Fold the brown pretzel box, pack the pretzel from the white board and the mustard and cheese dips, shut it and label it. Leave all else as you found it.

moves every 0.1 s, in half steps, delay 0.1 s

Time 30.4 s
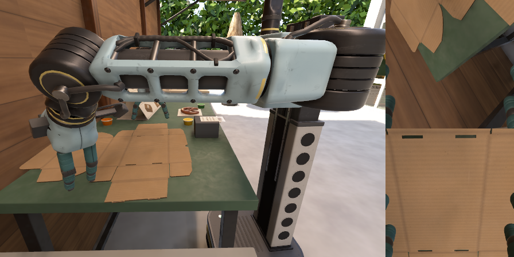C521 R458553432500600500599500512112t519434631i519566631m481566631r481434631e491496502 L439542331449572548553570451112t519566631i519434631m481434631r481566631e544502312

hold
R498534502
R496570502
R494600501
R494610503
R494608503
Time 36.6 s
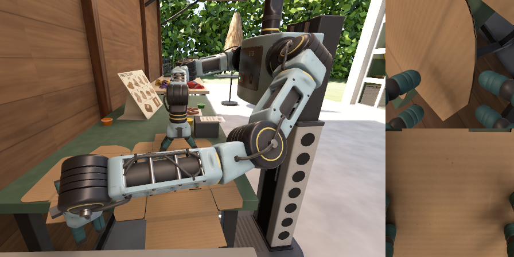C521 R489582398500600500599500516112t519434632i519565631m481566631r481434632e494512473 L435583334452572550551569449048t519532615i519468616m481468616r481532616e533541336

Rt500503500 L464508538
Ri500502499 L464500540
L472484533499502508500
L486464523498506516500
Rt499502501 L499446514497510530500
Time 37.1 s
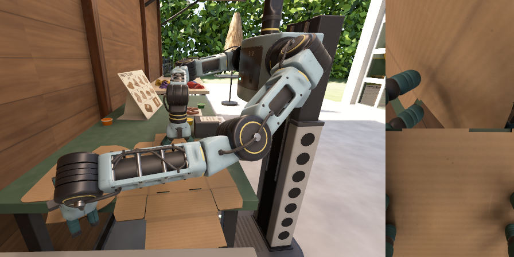C521 R489582398500600500599500516112t519435631i519566631m481567631r481434631e494512472 L429584341451572550549570448048t519532615i519468616m481468616r481532616e527539340

Rr500503501 L507432511498514540500
L517424512495522550500
Ri500502500 L523420512494528554500
Rt500502501m500501500 L531420513490536555500
L539420514488540557500
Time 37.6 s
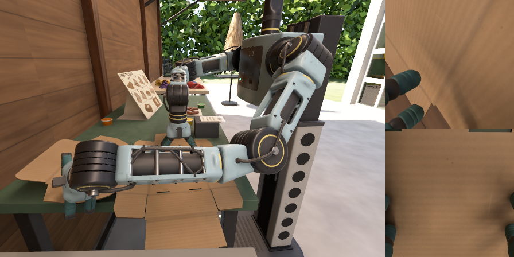C521 R489582398500600500599500516112t518434631i519566631m481567631r481434631e494512473 L430571343439557555520578441048t519532616i519468616m481468616r481532616e535545338

L547424513484542555500
L553426514482542554500
Ri500502499r500502501 L557432514480542552500
Rm500500499 L563436513478542552500
L567442513475542550500
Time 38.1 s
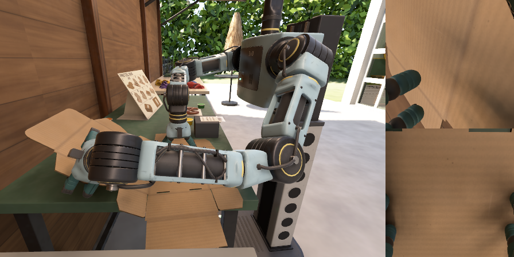C521 R489582398500600500599500516112t518434631i519566632m481567631r481434631e494512472 L439556346437541566475569433049t519533616i519468616m481468616r481532616e544548336

Ri500503499 L571446513473540547500
Rm500500501 L577452514471538545500
Rm500500501 L581458515469536545500
Rt500501501 L583466513467532543500
Ri500503498 L585474513467530543500
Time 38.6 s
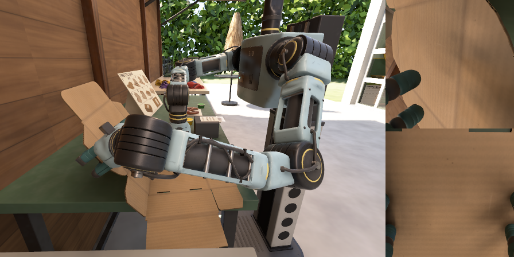C521 R489582398500600500599500516112t518434631i519566631m481567631r481434631e494512472 L454546348443536574439542433049t519533616i519468616m481468616r481532616e552550333

L587482513468528541500
Ri500502498 L589488513466526539500
Rt500502500 L589496515466522539500
Rm500499500 L589504517468520537500t500498499
L583510517470516533500
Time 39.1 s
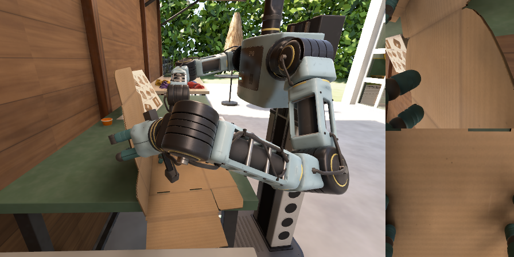C521 R489582397499600500599501516112t519434631i519568630m481567631r481434631e494512473 L471544350445537574422507438049t519533616i519468616m481468616r481532616e566553333

Ri500500501 L571512516475512528500
Ri500499501 L551512513482508520500
hold
Lt500498499r500499499
Ri500498501m500499501r500503500
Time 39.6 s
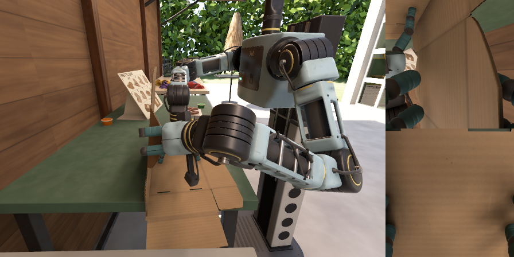C521 R489582398500600500599501516112t519434631i519568630m481566631r481434631e494512473 L482545351443538573419486444049t519532616i519468616m481468616r481533616e578557338

L501500506498502498500
L499500506
Ri500497502m500498501 L497500506
R504512504500500500500r500502501 L474496501507496487500
Ri500496502r500502502 L442488498519492472500
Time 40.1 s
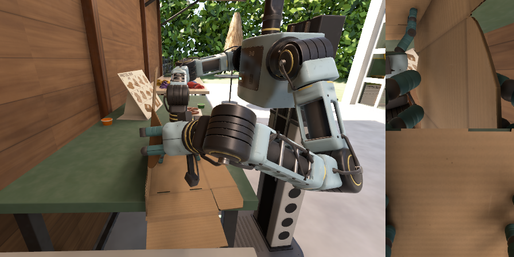C521 R489582398500600500599500516112t519434631i519568630m481567631r481434630e494512473 L482545351444538573418486444048t519532615i519468616m481468616r481532615e578557338

L414488495530486461500
Rt500503502r500503502 L398492491535482453500
L394502491537476452500
L393510489539472450500t500501500
Ri500496501 L395520489539466450500t500501501
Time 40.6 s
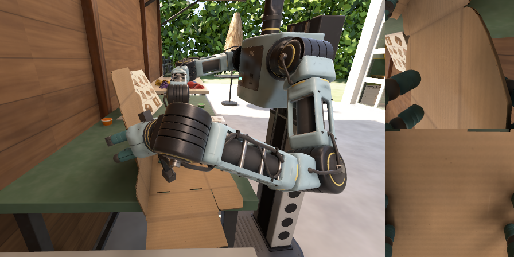C521 R489582398500600500599500516112t519433631i519567631m481566631r481433631e494512473 L466544350447536576424519438047t519531615i519468616m481468616r481531615e564553333

L397530487538462448500r500501501
Rt500504501 L403540488536458445500
R502510504i500496502r500504502 L407550486536456443500
R502482504i500495502 L415554487532454445500
R501444506 L427556486528456447500
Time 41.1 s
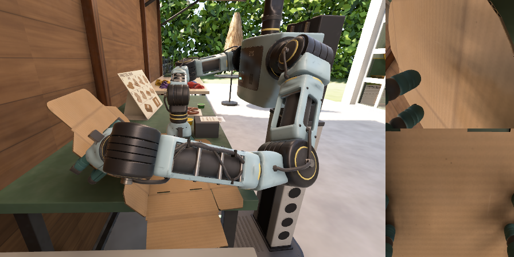C521 R489582398500600500599500516112t519434631i519567631m481566631r481434631e494512473 L446551347441537572454559433048t519532616i519468616m481468616r481532616e549549333

R495420530 L459536474523462454500
R489414563t500499500i500501500m500501500r500499500 L495508455518468460500
R481436601t500497499i500503499r500498499 L522486440516472465500
R476464628e485474623 L537476432515474469500
R471484646r500498499e496484638 L532484429520470464500
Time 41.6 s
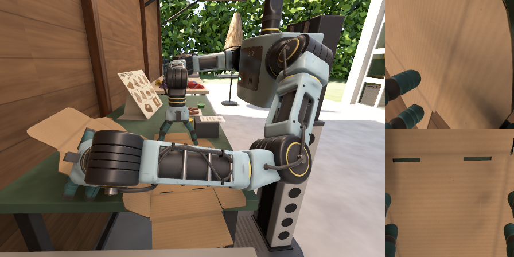C521 R487569407499600499599501516112t519435632i519564632m481566632r481435632e491506482 L441555339438544564490577437048t519532616i519468616m481468616r481532616e545547333

R470494654502502498500e507488644 L520494426525464454500
R469498658e519486645 L504508428530458443500
R470502656502502498500 L495518431533454437500
R473522638 L492522447535452433500
R480548611 L493524467535450431500
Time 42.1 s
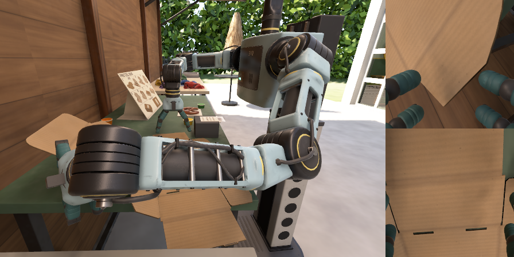C521 R480568437499600499599501515112t519434631i519565631m481566632r481434632e492503510 L444556324439554558532583455048t519532616i519468616m481468616r481532616e545541327

R488566573 L495522485535448431500
R494572542 L498522498533448433500
R498562518 L500516502526460448500
R501552508 L502510502515476469500
R502534504 L502504502
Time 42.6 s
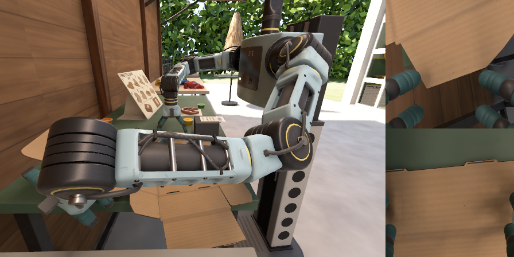C521 R478580448500600500599500515112t519434631i519566631m481566632r481434632e497507521 L443561322447566553574567490048t519532616i519468616m481468616r481532616e540536327

R502520502
Rm500499500
hold
R502514502r500501500
Rm500499500 L500498502
Rt500501500
Rm500498500r500501500
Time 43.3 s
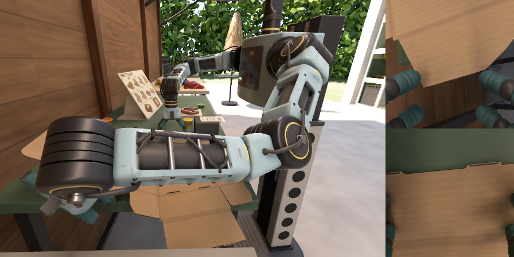C521 R478582448500600500599500515112t519434631i519567631m481567631r481434631e497509520 L443561322448567553576564493048t519532616i519468616m481468616r481532616e539536327

L504500500502494498500
L511508493511478493500
Rt500501501i500499500m500498501 L518516486517462488500
L524524480522452484500
L520530482522450484500
Rm500497502 L507540487520456486500
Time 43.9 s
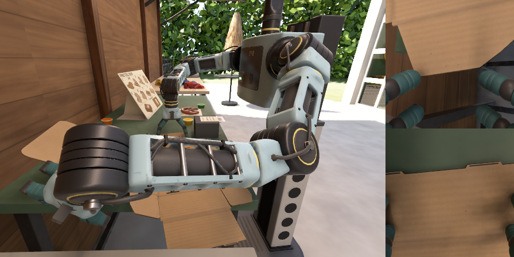C521 R478582448500600500599500515112t519433631i519566631m481567630r481433631e497509520 L445564319442566548580559514048t519532616i519468616m481468616r481532616e545541327

Rr500502501 L492548499515466490500
Ri500499501 L482548516
L477542532504490496500
Rt500502501 L474536541
L479520542500500500500
